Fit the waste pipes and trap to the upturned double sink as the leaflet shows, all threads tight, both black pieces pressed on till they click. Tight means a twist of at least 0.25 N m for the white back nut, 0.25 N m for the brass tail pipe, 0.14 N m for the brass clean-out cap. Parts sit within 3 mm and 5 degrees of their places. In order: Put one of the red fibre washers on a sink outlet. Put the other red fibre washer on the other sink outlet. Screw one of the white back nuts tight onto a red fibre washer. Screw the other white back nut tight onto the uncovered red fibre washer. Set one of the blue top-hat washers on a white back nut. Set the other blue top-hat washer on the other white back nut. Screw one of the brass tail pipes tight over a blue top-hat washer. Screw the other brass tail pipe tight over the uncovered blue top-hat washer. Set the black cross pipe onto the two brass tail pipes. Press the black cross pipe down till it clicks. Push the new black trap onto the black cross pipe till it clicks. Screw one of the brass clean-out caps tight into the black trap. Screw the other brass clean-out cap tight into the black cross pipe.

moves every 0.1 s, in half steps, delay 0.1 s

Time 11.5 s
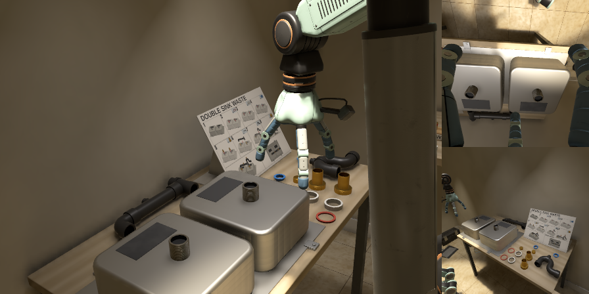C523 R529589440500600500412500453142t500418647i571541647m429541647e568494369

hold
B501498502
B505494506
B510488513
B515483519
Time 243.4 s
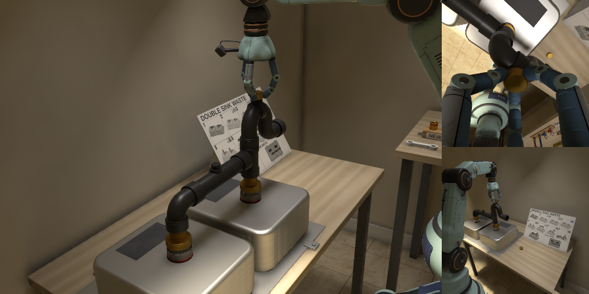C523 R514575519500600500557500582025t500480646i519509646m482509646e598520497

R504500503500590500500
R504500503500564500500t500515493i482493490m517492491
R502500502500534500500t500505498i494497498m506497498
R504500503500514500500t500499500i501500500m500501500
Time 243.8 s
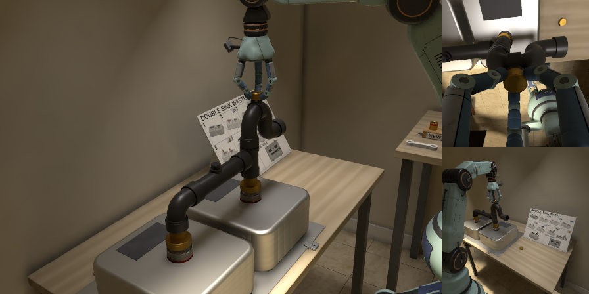C523 R514575519500600500597500524025t500480646i518510646m481509646e598520497

R504500503500500500500t500497500i503501500m498502500
R502500502500486500500t500496500i504503500m497503500
R502500502500460500500t500494500i506505500m495505500
R502498500500432500500t500494500
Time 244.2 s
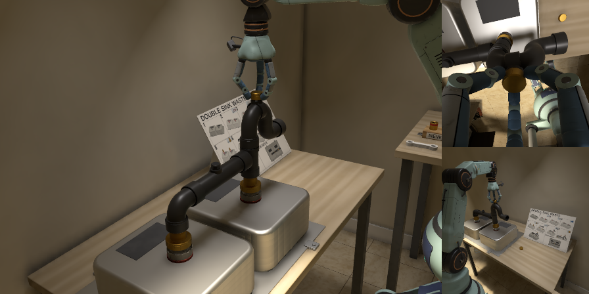C523 R515575519500600499596500529032t500475646i521511646m478511646e599519497

R500498500502408500500t500496500
R500500500502394500500t500499500
R500500500500386500500
R500500500500388500500
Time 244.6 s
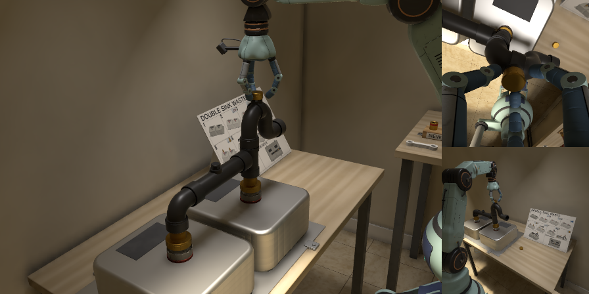C523 R515575519500600500561500579042t500470647i525514646m475514646e599519497

R500500502500386500500
R500500502500384500500
R500500502500386500500
R500500500500384500500
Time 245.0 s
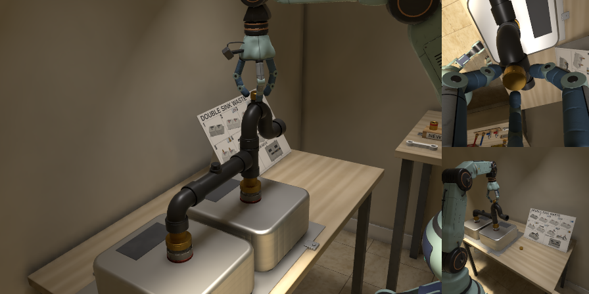C523 R515575520500600500481500598042t500471647i526515646m475514646e598519497

R498500500500386500500
R498500500500388500500
R498500500500386500500
R500500500500384500500
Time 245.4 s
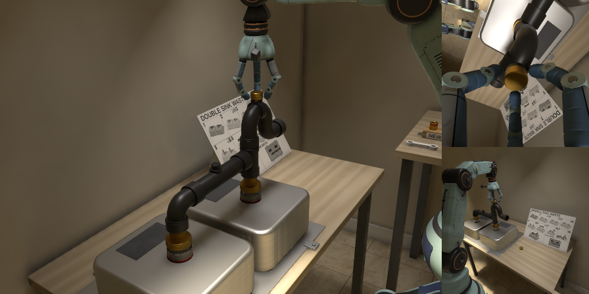C523 R515575520500600500408500539042t500471647i526515646m475514646e598520497

R500500500500384502500
R500500500500388502500
R500500500502386500500
R498500500502388500500
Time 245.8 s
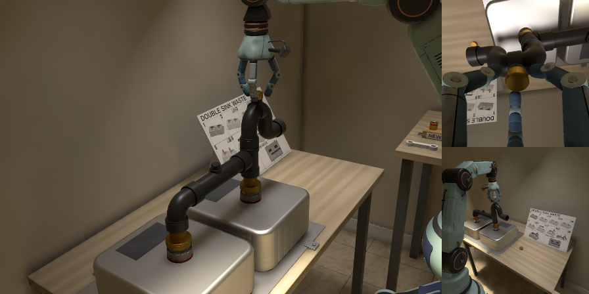C523 R514575520499600500411499455042t500471647i526515646m475514646e599519497

R498500498500386500500
R500500498500390500500t500505500i497498500m504498500
R500500500502400500500
R500500500502418500500t500505500i497498500m504498500
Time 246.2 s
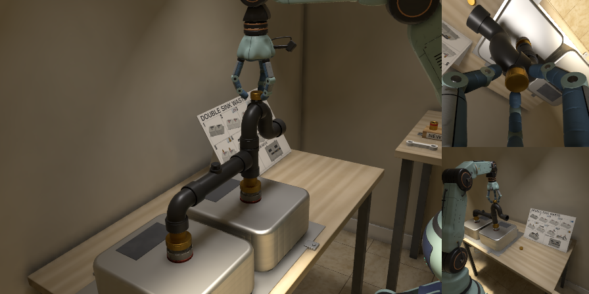C523 R514575519500600500474500403039t500473647i525514646m476514646e598520497

R500500500500444500500t500505500i496498500m504498500
R500500500500470500500t500505500m504498500
R500500500500486500500t500505500i496498500m504498500
Rt500505500i496498500m500501500
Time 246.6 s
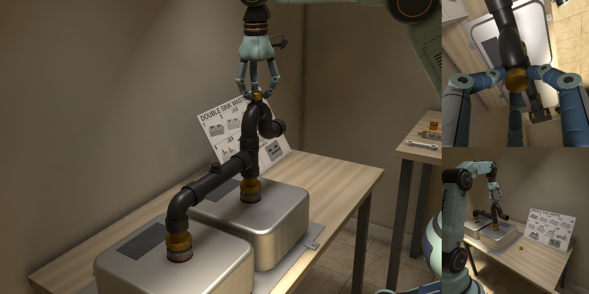C523 R514575519500600500510500401030t500478647i521512646m479512647e598520497

Rt500503499i496498499m505497498
Rt500510495i487493494m515492493
R500500498500506500500t500516492i481489489m522488488
R500502500500528500500t500518491i478487487m524487486
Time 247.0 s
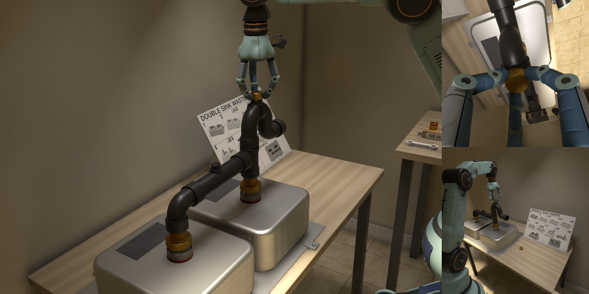C523 R514575519500600500510500401026t500481646i520511646m481510646e598520497

R500502500500554500500t500519489i476487485m525486484
R502500500500580500500t500518490i476488486m523487486
R500500500500598500500t500517491
R500500500500604500500t500518490i475487485m525487485
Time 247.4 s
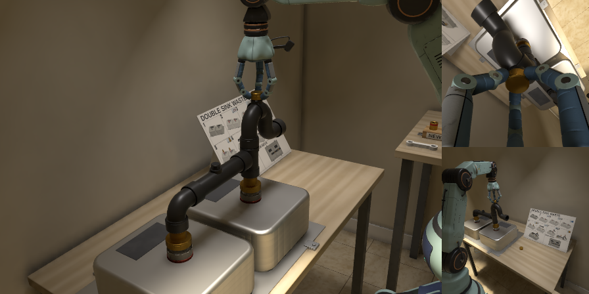C523 R514575519500600500455500411025t500482646i520510646m482510646e599519497

R500500500498606500500t500521488i472486482m527485482
R500500502498608500500t500523486i469484479m530484479
R498500502500606500500t500524486i468484478m531483478
R498498502500610500500
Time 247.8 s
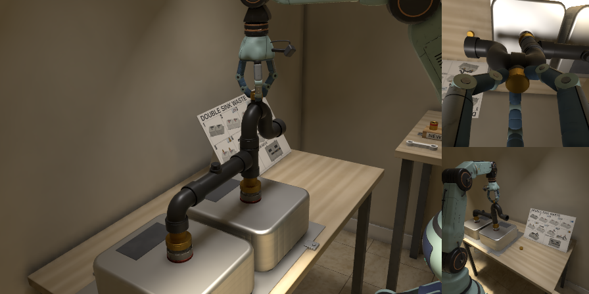C523 R515575519500600500404500471024t500482645i520510646m483510645e599519497

R498498502500606500500i467485477m530483479
R498500502500608500500
R497498504500608500500
R499498504500610500500
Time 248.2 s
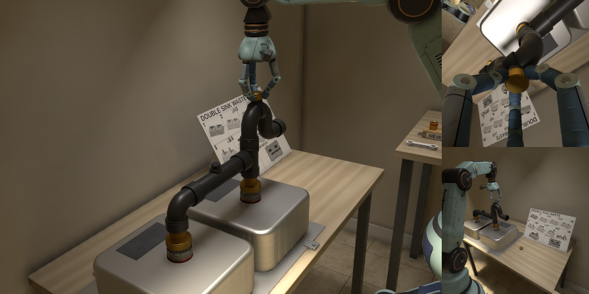C523 R515575519500600500409500541024t500482645i520509646m483509645e599519497

R499498504500606500500
R499498506500606500500
R499498506500610500500
R499498506502606500500
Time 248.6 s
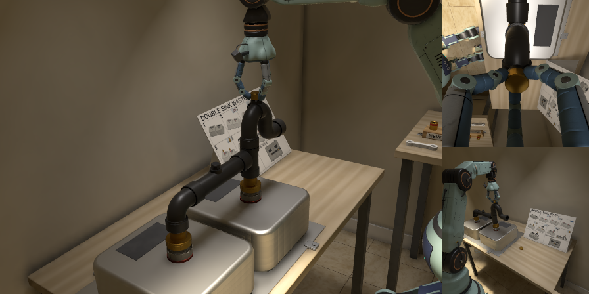C523 R515576519501600500478501597024t500481646i520509645m482509645e598520497

R501498506502606500500
R501498506500606500500i467486478m531486479
R501498506500606500500
R503498507500596500500
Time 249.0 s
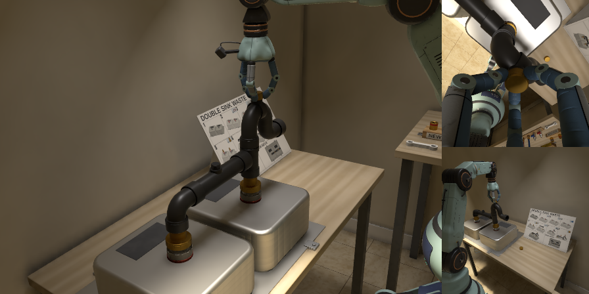C523 R514576518501600499554500584024t500481646i520509645m483510645e598520497

R503498507502586500500
R503498507502570498500i465489478m528482480
R503498507500558498500
R503498507500544500500i464495479m525477480
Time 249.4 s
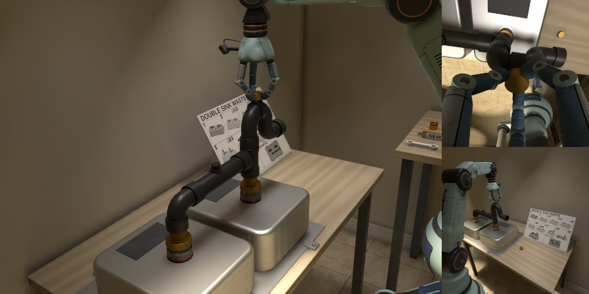C523 R514576518501600499590500544024t500482645i521503645m486515645e598520497

R505498505500530500500i463497479m525475480
R505498505502516500500t501525485i463498479m524474479
hold
R505496505500502500500t501525486i463500479m524472479
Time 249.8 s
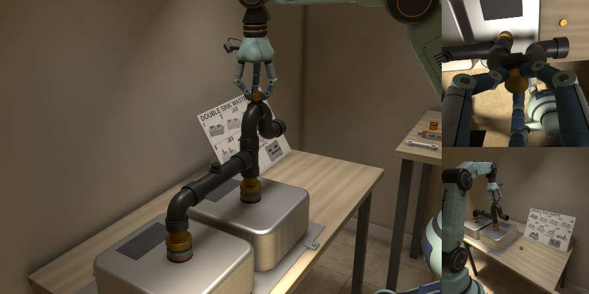C523 R514576519500600500595500532024t500482645i521503645m485515645e598520497

hold
Rt501525486i462501479m524471478
hold
R505498505502510500500t501525485i461503479m524470477
R505498503500518500500t501525486m523469478
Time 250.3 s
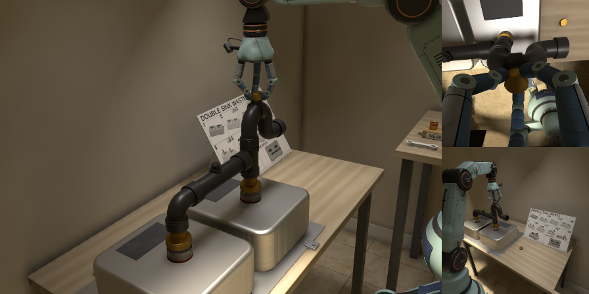C523 R514576519500600499595500532024t500481646i521503645m485514645e598520497

R505498503500514498500t501525486i461503479m522469478
Rt501526485m522468477
hold
Rt501526485m522468477
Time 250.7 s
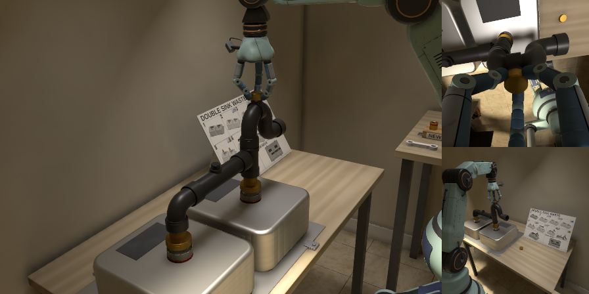C523 R514576519501600499597500525024t500481646i518509645m485513645e598520497

R504498503500502500500t501521489i471494484m520476483
R504498503500496500500t500507497i490498496m507492496
R504498503500490500500t500499500i501500500m500501500
R504498503500492500500t500497500i502502500m498502500
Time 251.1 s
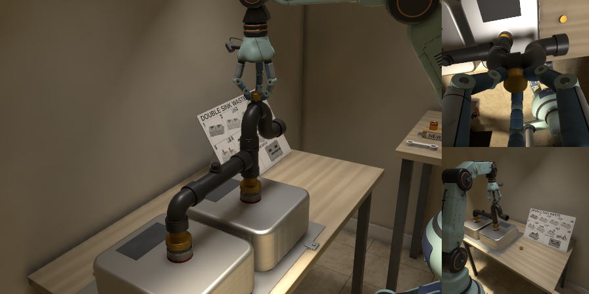C523 R514576519500600499596500527025t500479646i518510645m484513645e598520497

Rt500496500i504503500m496503500
Rt500494499i506505500m493503500
Rt500494500i505503501m493501501
Rt500496500i503502501
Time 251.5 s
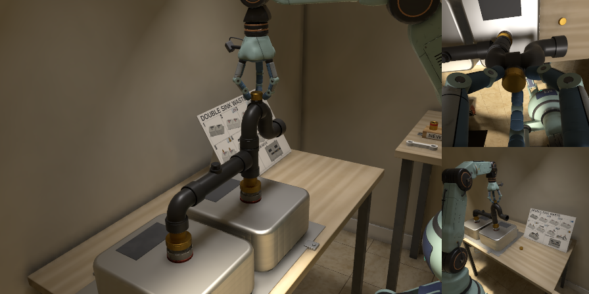C523 R515575519500600499595500530035t500474646i522512646m480515646e599519497

R498498500t500499501
R500482500m499499500
R502466500t500501500
R511462504
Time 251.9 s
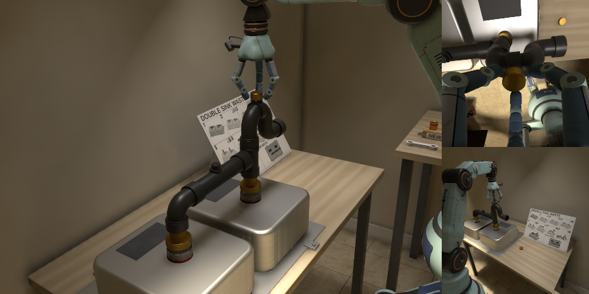C523 R515573519500600499595500530042t500471647i525514647m475515646e598520497

R527464510t500496500i503502500m496502500
R560476527
R587492545i503502500
R588512557500490500500
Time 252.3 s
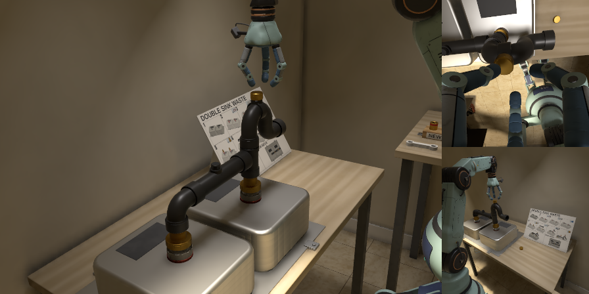C523 R521567522500600499595500530047t500468647i527516647m473516646e604517497

R578530565502476500500
R559550569502448498500
R545562569502420498500
R531570566502404498500
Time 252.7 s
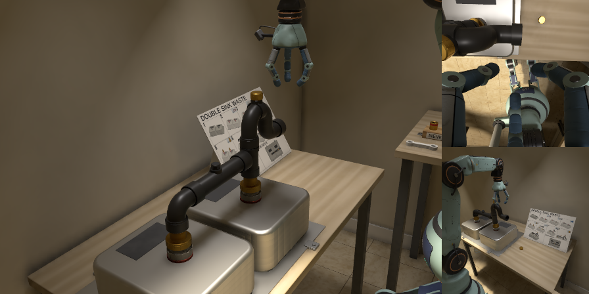C523 R540575538500600500583500556050t500467647i528517647m471517647e616512496

R520574559502396500500
R511580555500392500500
R508584551502392500500
R503586546502392500500
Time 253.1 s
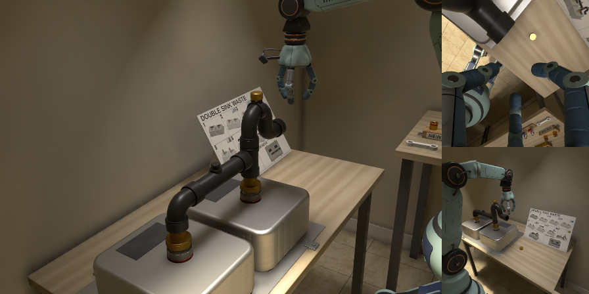C523 R544589549500600499529501596050t500467647i528517647m471517647e613514499

R500586539502392500500
R499590536502392500500
R497588532502394500500
R498592528502392500500
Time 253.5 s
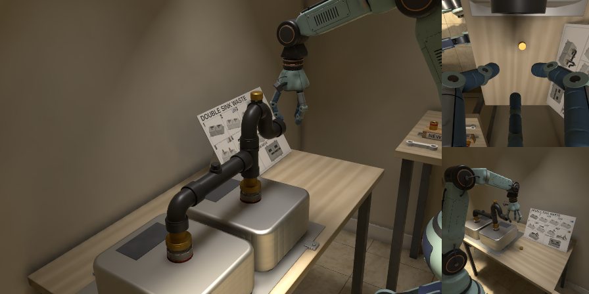C523 R544611560500600500442500581050t500467647i528517647m471517647e605519508

R499594524502394500500
R497600522502400500500
R496606520500412500500
R496616518500440500500
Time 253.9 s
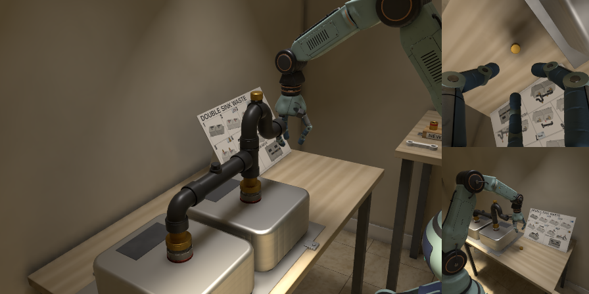C523 R543630564500600500403500526050t500467647i528517647m471517647e599523514

R497620514502468500500
R498620508502486500500
R499610504
R500586502
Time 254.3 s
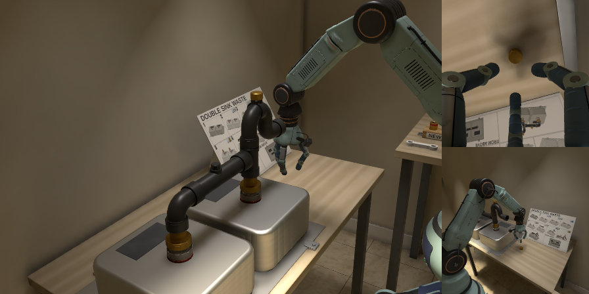C523 R543659567501600500400501495050t500467647i528517647m471517647e587538525

R500554502
R500526500
hold
hold
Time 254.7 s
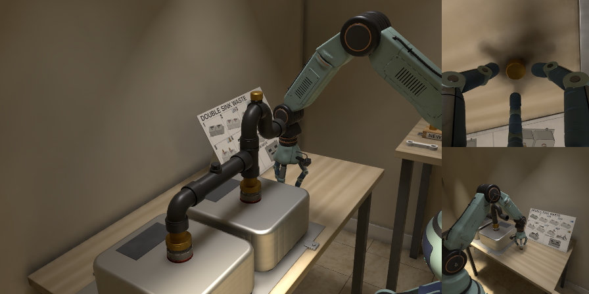C523 R543670568500600500400500495050t500467647i528517647m471517647e584542527

hold
R498516502t500505500i496497500m504498500
R496530501500498502500
R498534502t500501500i499499500m501500500
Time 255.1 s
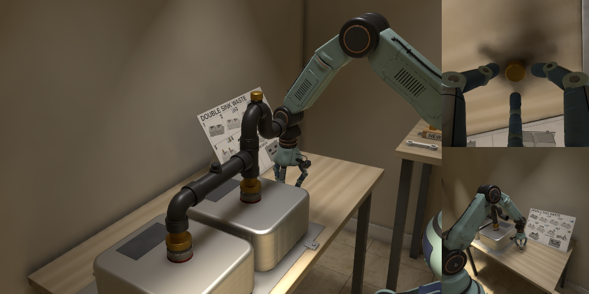C523 R542673568500600500400500494044t500470647i526515647m474515647e583544528

R500530500500500500500t500506498i493496498m507496498
R500516500t500501500i499500500m501499500
R500506500i499500500
hold
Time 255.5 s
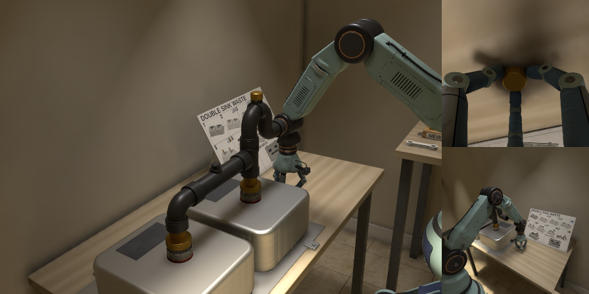C523 R542677568500600500400500494039t500472647i524514646m476514646e582546530

Rt500505500i497498500m503498500
Rm504498500
Rt500505500i496498500
Rt500505500i496498500m504498500
Rt500505500i496498500m504498500
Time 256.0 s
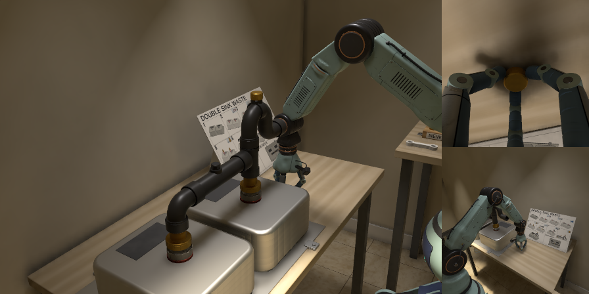C523 R542677568500600500400500494031t500477647i521512646m479512646e582546530

Rt500500499i501500500m504498500
Rt500504498i496497498m504498498
Rt500511495i486491493m512492493
Rt500518492i478487488m519488489
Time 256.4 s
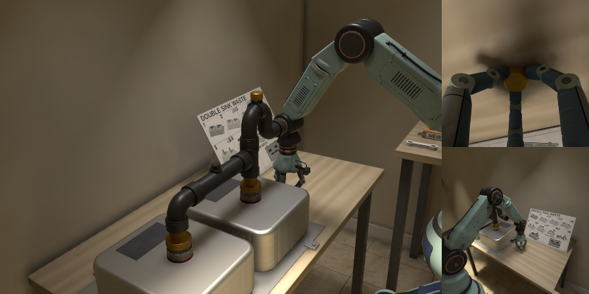C523 R542677568500600500400500494029t500478647i520512647m481511647e582546530

Rt500514494i482490491m515491492
Ri484490492
hold
hold
R500482500
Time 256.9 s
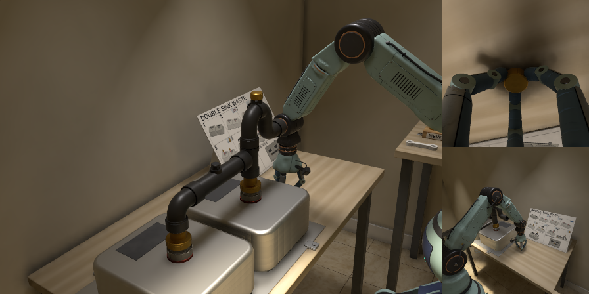C523 R542677568500600500400500494025t500480646i518511646m482510646e582546530

R500460498500498500500
R500430498500494500500
R499404496500488500500
R498382491500478500500t500515494i483489491m516491492
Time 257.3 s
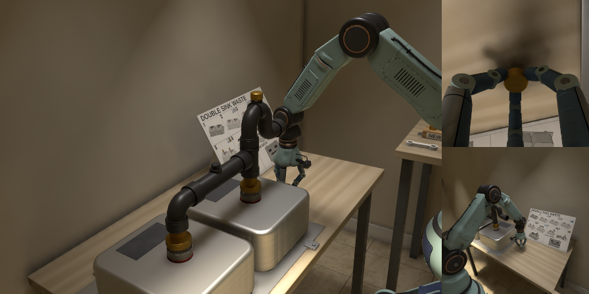C523 R542669568499600500400499492025t500480646i518511646m482510646e585541527

R499374485498470500500t500517492i481488489m519490490
R498374481498458500500t500518491i479486487m521489488
R497372477500448498500t500519490i478486486m522488487
R495374473500440498500
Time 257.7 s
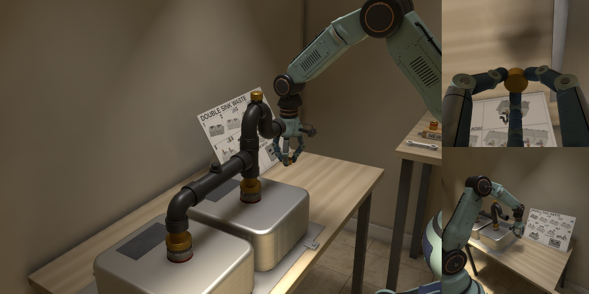C523 R542638564499600500406499465025t500480646i518511646m483510645e597525515

R494376470500438500500
R493382466500438500500
R492378460498436498500
R489380455498436498500
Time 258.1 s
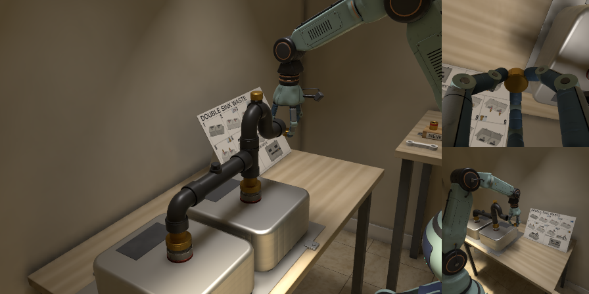C523 R541611557499600500433500426025t500481646i518511646m483511645e606517505

R487386454500436500500
R486388448500436500500
R483390443498438500500
R478392436498436500500
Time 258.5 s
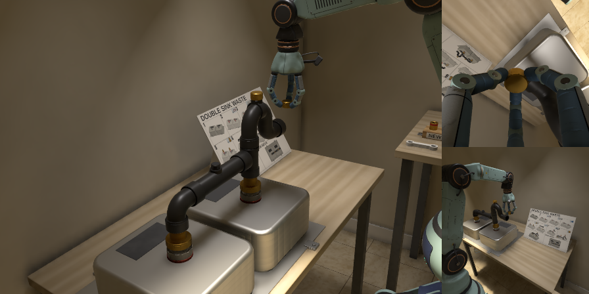C523 R538585546500600500475500403025t500481646i518511646m483511645e612514499

R473396431500436500500
R467404422500436500500
R460416416498436500500
R450434408498436500500
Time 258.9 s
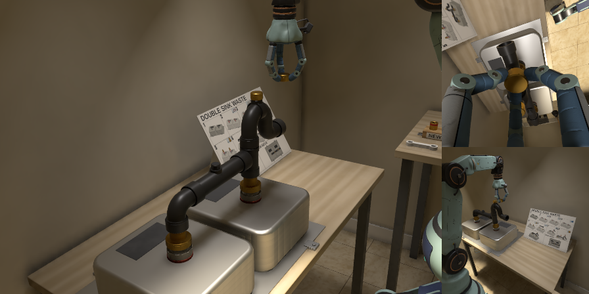C523 R532563530500600501523501403025t500481646i518511646m483511645e611514496

R439454401498436500500
R431484400498436500500
R425512401498436500500
R422542412500438500500
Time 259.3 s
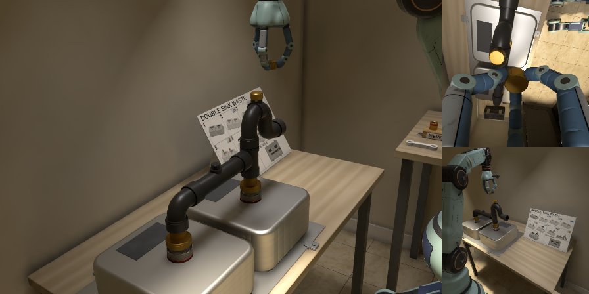C523 R520555511500600500562500422025t500481646i518511646m483511645e602517494

R422564423500440502500
R422580431498444502500
R427588440498450502500
R429600447500460502500
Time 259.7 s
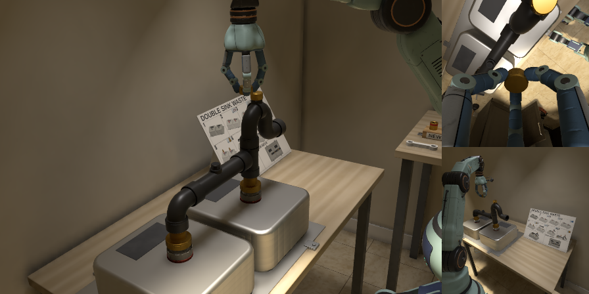C523 R504567493501600500590499457025t500481646i518511646m483511645e588525490

R434604454500472502500
R444596464498484502500
R455586472500492502500
R472564486
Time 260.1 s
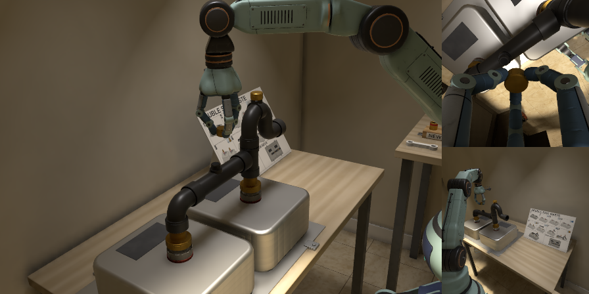C523 R490588483501600500598499479025t500481646i518511646m483511645e576535486

R489540496500500500500
R498520500
hold
R500500500500500502500
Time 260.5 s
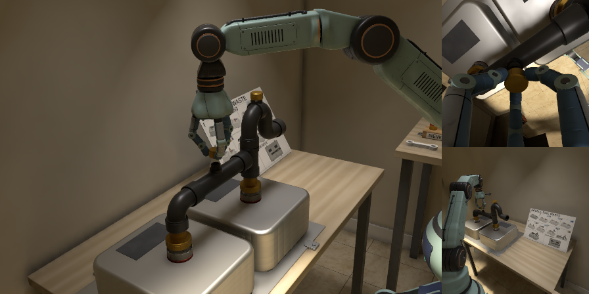C523 R486598481501600500598499481025t500481646i518511646m483511645e573538485

hold
hold
R500508500t500518491i478485486
R498518500
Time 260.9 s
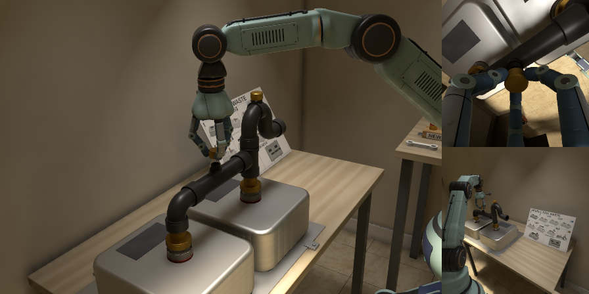C523 R486598481500600500598500481025t500481646i518511646m483511645e573538485

R498522500
R500522500
R500520500
R500516500
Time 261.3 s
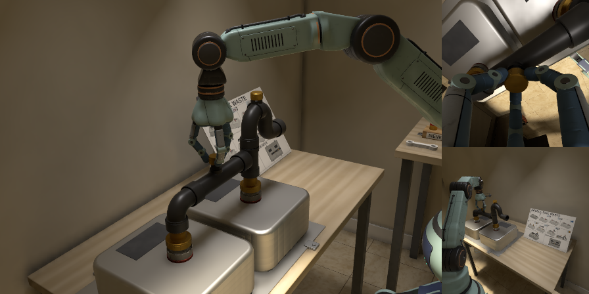C523 R486603481500600500598500481025t500481646i518511646m483511645e573538485

R500510500
hold
hold
R500504500500528500500
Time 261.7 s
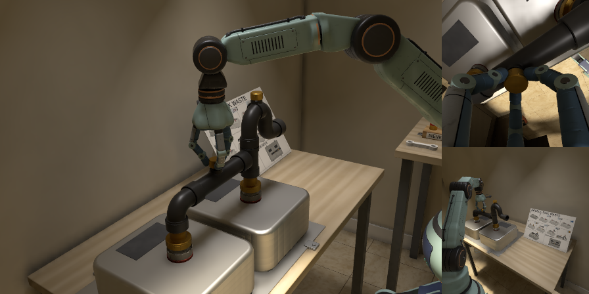C523 R486605480500600500598500481024t500481646i518511646m483510645e573538485

R500504500500560500500
R500506502498586498500
R500506502498606498500
R500504502500616498500m521486487
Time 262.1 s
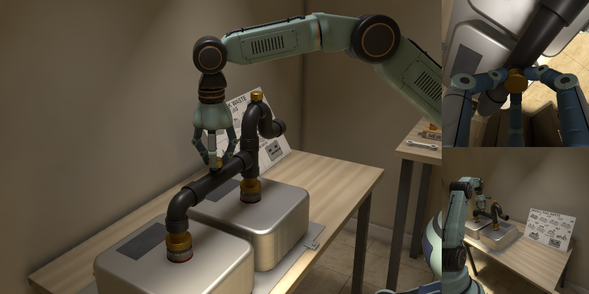C523 R486605480500600500569500428024t500481646i519510646m483511645e573538485

R500504502500618498500
R500506502500618500500
R502506502500618500500
R502504502498618500500
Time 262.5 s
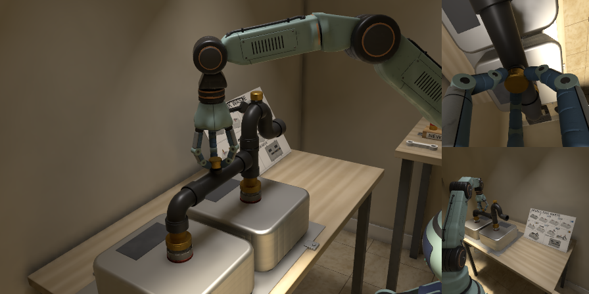C523 R486605481499600500488500401024t500481646i519510646m483511645e573538485

R502504502498618498500i476487486
R502504502498618498500
R502506502500618500500
R502504502500618500500
